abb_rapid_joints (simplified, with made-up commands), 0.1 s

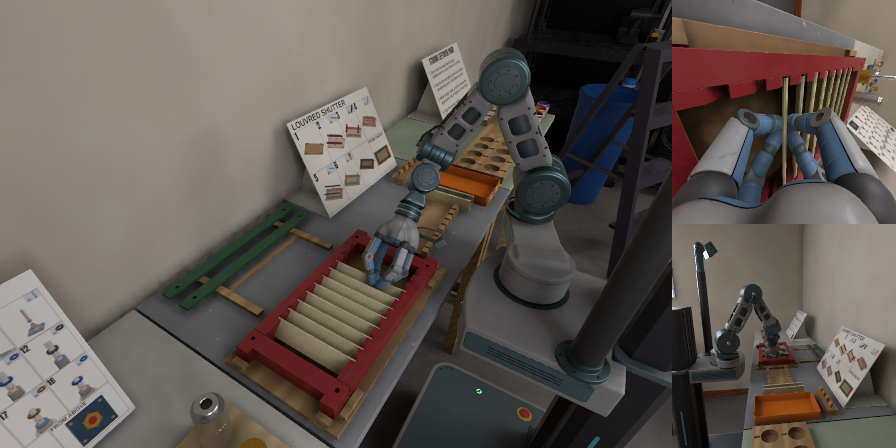R joints 70 -87 23 137 -43 2 -19, 360 152 42, 2 71 -70, 71 48 51, 8, tips 0 -13 157, 15 0 157, 0 14 157, -13 0 156. Torso joints 583. Base. Camera 84 774 696, 43 -68 -59, -84 -54 1
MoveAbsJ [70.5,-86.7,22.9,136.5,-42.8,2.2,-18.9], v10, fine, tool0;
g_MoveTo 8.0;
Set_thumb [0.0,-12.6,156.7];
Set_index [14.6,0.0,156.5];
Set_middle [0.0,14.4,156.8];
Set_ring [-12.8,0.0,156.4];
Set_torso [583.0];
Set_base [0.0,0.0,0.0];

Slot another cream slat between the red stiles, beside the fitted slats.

g_MoveTo 14.0;
Set_thumb [0.0,-16.6,156.7];
Set_index [18.6,0.0,156.5];
Set_middle [0.0,18.4,156.8];
Set_ring [-16.8,0.0,156.4];
Set_base [0.1,0.0,0.0];
